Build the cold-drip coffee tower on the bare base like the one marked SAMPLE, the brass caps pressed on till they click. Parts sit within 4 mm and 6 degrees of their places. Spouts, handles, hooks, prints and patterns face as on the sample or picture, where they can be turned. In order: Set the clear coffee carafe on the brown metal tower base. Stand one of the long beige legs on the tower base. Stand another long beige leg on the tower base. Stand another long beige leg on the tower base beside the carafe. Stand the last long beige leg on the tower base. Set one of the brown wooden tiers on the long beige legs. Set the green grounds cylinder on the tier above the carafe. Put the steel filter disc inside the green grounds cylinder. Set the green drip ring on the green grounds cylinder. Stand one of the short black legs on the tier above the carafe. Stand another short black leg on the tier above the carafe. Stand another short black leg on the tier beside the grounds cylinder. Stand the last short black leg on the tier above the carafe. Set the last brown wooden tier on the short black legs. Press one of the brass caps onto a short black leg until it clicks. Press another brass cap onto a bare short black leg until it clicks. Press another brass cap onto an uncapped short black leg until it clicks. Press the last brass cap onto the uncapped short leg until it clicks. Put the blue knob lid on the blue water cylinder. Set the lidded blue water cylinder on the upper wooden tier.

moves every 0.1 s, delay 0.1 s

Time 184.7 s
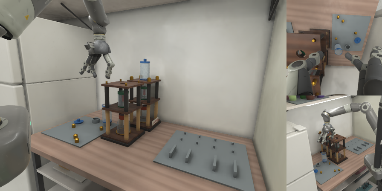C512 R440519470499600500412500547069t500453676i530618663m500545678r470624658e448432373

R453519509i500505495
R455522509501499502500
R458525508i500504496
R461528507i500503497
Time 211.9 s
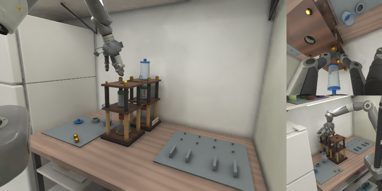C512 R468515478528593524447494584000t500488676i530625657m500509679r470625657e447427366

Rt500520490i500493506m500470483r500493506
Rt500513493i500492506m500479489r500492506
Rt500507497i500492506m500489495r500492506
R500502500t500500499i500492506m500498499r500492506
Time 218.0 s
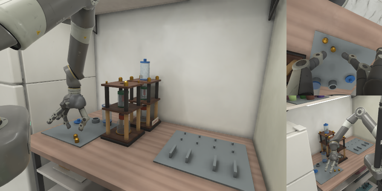C512 R412584446493600501402493520047t500464676i530624657m500534678r470624657e453445385

hold
hold
hold
R501506500t500506500m500494500
R501513500e502509507
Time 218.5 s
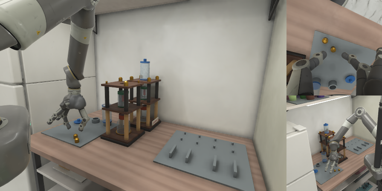C512 R412584446493600501402493520047t500464676i530624657m500534678r470624657e453445385

R500518500t500506500m500494500e501512510
R500520501t500506500m500494500e499511510
R500517500t500506500m500494500e499510508
R500512500t500506500m500494500e499507506
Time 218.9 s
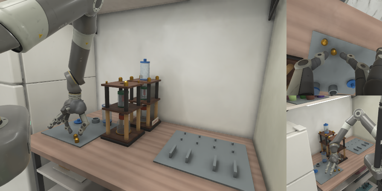C512 R412591446493600501402493520033t500471676i530624657m500527678r470624657e454450389

R500506500t500506500m500494500e499503503
Rt500506500m500494500e500501501
Rt500506500m500494500
Rt500505498m500492497r500500501
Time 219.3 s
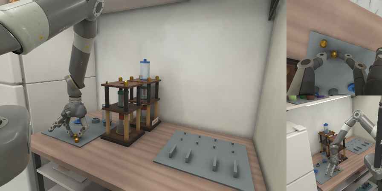C512 R412595446493600501402493520020t500477676i530624657m500520679r470624657e453452390

Rt500515493i500495504m500476489r500495504
Rt500525488i500493506m500462479r500493506
Rt500528486i500492506m500458476r500492506
Ri500492506m500458476r500492506
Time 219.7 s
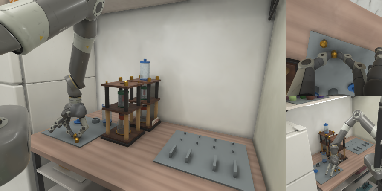C512 R412595446493600501402493520015t500480675i530620660m500518678r470621660e453452390

Ri500492506r500492506
Rt500527487i500492505r500492505
R500498500i500492505r500492505
R500491500i500492505r500492505
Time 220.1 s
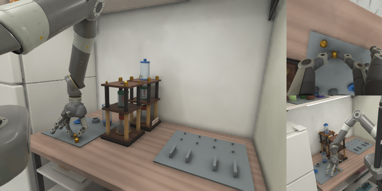C512 R412595446493600501402493520015t500480675i530611668m500518678r470611667e453452390

R500482499501501500500i500492505r500492505
R500470499501503500500i500492504r500492505
R500459500500504500500i500492504r500491504
R500453500499506500500
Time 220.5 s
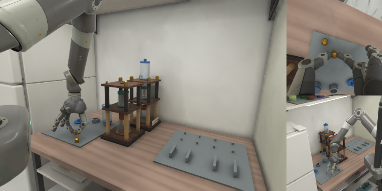C512 R412587446493600502403493522015t500480675i530601673m500518678r470601673e453446386

R500450500499507500500
R502449501499508500500
R503449501500509500500
R506450501500509500500e497479473
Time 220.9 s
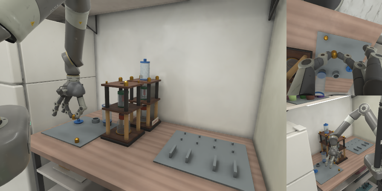C512 R413565446493600503406493532015t500480675i530596676m500518678r470595676e451435375

R510450502499509500500
R515452503499509501500
R518454504499509501500
R523459504499509500500
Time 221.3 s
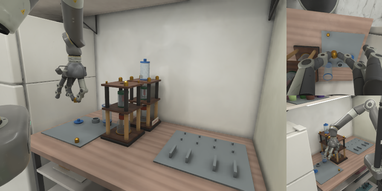C512 R417543447494600504411493545015t500480675i530596676m500518678r470595676e449425362

R527463505499509500500
R532468507500508500500
R536472507500508500500
R540475507499508500500
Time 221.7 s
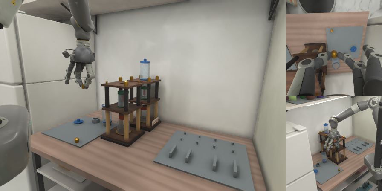C512 R428526448494600504418492556015t500480675i530596676m500518678r470595676e447421354

R542476507499507500500
R539479507500506500500
R535483506500505499500
R525492504500503499500
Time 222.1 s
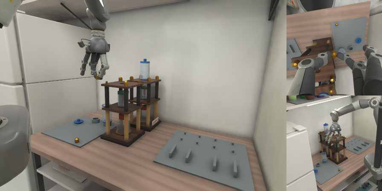C512 R446515451493600505424492565015t500480675i530596676m500518678r470595676e450421352

R516501503
R508505502500501500500
R502505500
R499503500
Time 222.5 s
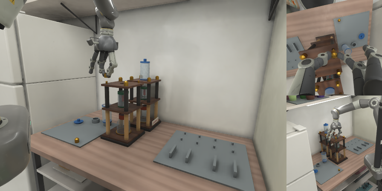C512 R454514452494600505427492567015t500480675i530596676m500518678r470595676e452422353

hold
hold
hold
R500501499
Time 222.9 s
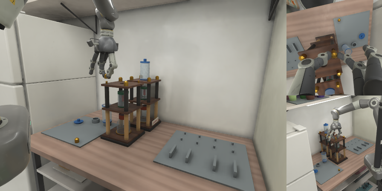C512 R454515452494600505427492568015t500480675i530596676m500518678r470595676e452423353

R499503499
R499504499500500499500
R500505499
R500505499
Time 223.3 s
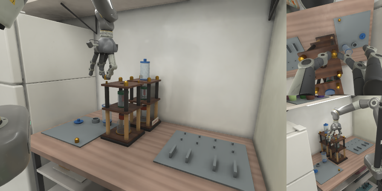C512 R454517452495600505427493568015t500480675i530596676m500518678r470595676e452423353

R500505499
R500505500
R500505500
R500505500
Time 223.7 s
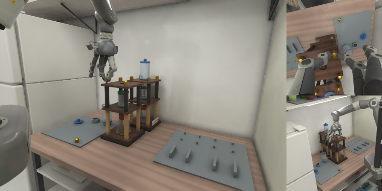C512 R454519452495600505427493568015t500480675i530596676m500518678r470595676e453423354

R500505500
R500505500
R500505500
R500504499
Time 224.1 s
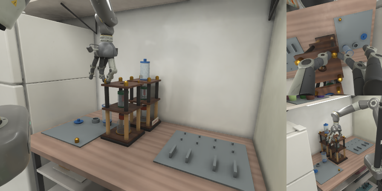C512 R454522452495600505427493568015t500480675i530596676m500518678r470595676e453423354

R500505499
R500507500
R500509500
R500511500
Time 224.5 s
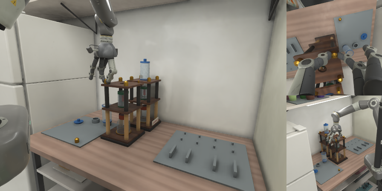C512 R454522452495600505427493568015t500481675i530596676m500518677r470595676e454424354

R500513499
R500515499
R500517499
R500518499
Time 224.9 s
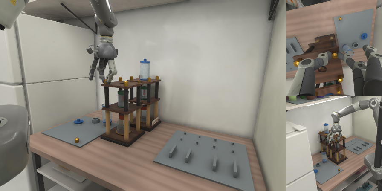C512 R454523452495600506427493567014t500482674i530596676m500519677r470595676e454424354

R500520500
R501501502500500500500
R500501501499500501500
hold
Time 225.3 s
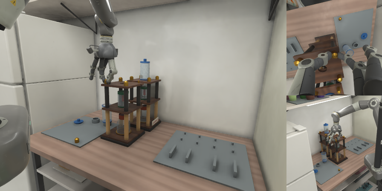C512 R454522452495600506427493568015t500481674i530596676m500519677r470595676e453424354

hold
hold
hold
R500502499t500525489i500499500m500460479r500500501
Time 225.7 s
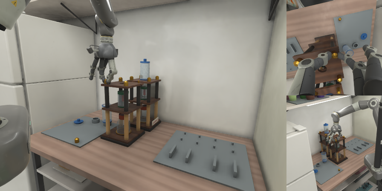C512 R454522452495600505427493568015t500481674i530596676m500519677r470595676e454424354

Rt500512495m500479492
R499502499t500499500i500501500m500499500r500499500
Rt500498500i500501500m500501500r500499500
R500502499499500500500t500498500m500502500r500500499
Rt500497500m500503500
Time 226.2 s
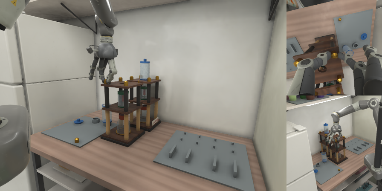C512 R454522452495600505427493568019t500479674i530596676m500521678r470594676e453424354

R500500500t500490501i500509495m500509500r500511495
R499493500t500483501i500517490m500513500r500516492
R497487499t500482501i500519489m500510500r500520488
R489488494501502499500t500491501i500518488r500518488
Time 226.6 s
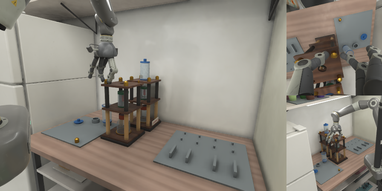C512 R454521452495600504427493568039t500468675i530608670m500531678r470606670e453423354

R481495490501504498500t500498500i500512491r500513491
R471506485501506497500t500501500i500507494r500508493
R464516482502508497500i500504496r500504496
R462523480502511496500r500502498
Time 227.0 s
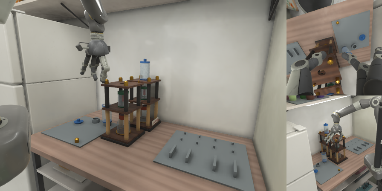C512 R444521447498600506432494573048t500463675i530622659m500534678r470622660e446419350

R462527480503512495500i500502498r500503497
R465532483503512494500r500503497
R469536484503513495500r500505496
R475540487503513495500r500505496
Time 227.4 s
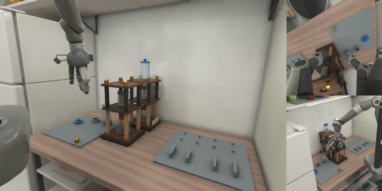C512 R427534439508599510446496584048t500463675i530624657m500534678r470619662e436415348

R480542490503513495500
R484546493503513495500r500503497
R488549494503513495500
R492550495504513495500e492518539
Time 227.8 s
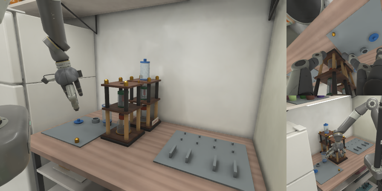C512 R419554436518598511464497593048t500463675i530624657m500534678r470624658e432418358

R495551496504512495500e490522541
R497549499503511495500
R499544500502509496500
R500533500502505497500
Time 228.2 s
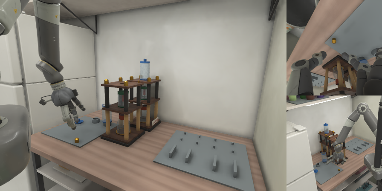C512 R417575434528596510481495598048t500463675i530624657m500534678r470625657e428427376

R501522500502503499500
R501513500501501500500
R501507500
hold
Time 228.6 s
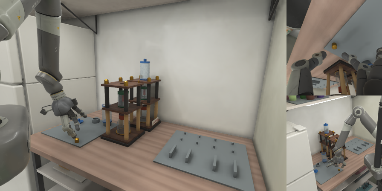C512 R417585434530595511484494599048t500463675i530624657m500534678r470625657e425434384

R500500500
hold
hold
R500504501t500504500m500496500e500505498
R500508501e500508502
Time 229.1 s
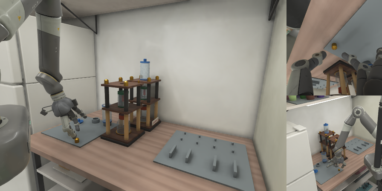C512 R417585435530595511484494599048t500463675i530624657m500534678r470625657e425434385

R501511501t500504500m500496500
R501513502t500504500m500496500
R500515500t500504500m500496500
R500513500t500504500m500496500
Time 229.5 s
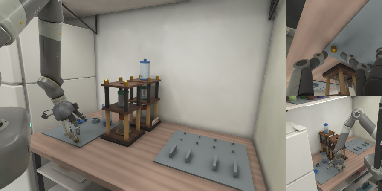C512 R417591435529595511484494599038t500468675i530624657m500529678r470625657e425438387

R500510500t500504500m500496500
R500507500t500504500m500496500
R500504500501500500500t500504501m500496501
Rt500504501m500496501
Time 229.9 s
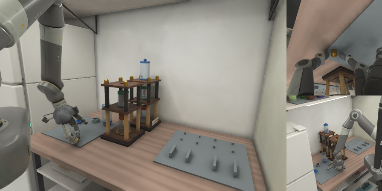C512 R418595435530595511484494599028t500473675i530624657m500524678r470625657e424441390

Rt500504500m500495500
Rt500505500m500494500
Rt500506500m500494500
Rm500494500
